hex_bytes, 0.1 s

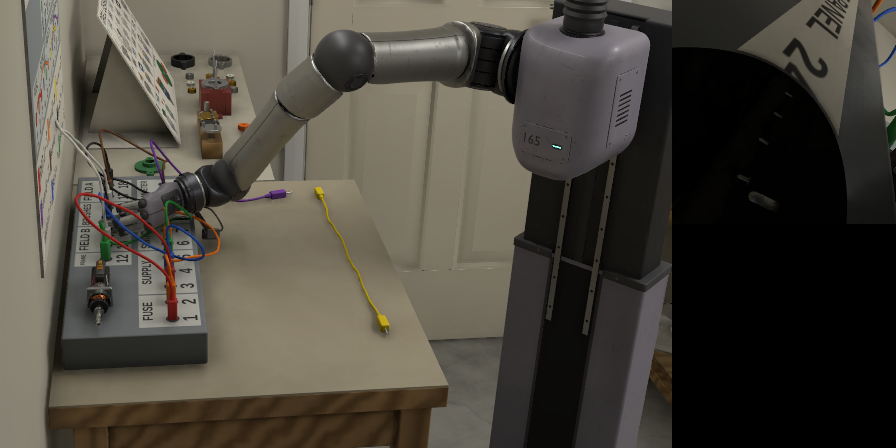R -314 756 1577, -96 28 9, -13 -14 -98, 24, tips 12 21 104, 19 59 105, 5 58 105, -9 34 51. Base. Camera 1700, 2 42 91, 100 -5 0

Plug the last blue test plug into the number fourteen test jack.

7F07F87D2800800800B61800800800800800800800800800800800800800800800
